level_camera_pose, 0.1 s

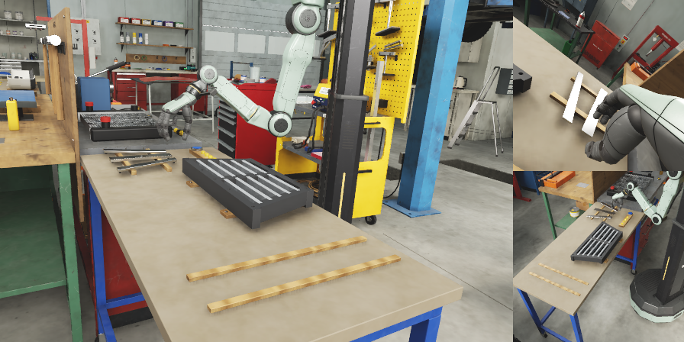R -287 304 1482, -3 100 -3, -87 -4 -48, 48, tips 19 23 149, 31 90 151, 8 90 150, -13 49 79. Base. Camera 398, 1 28 96, 100 -5 0
R428576621497600497413496452048t500500500i500500500m500500500r500500500 B500500500

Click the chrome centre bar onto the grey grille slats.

R424577618498600496421496439049r500500499
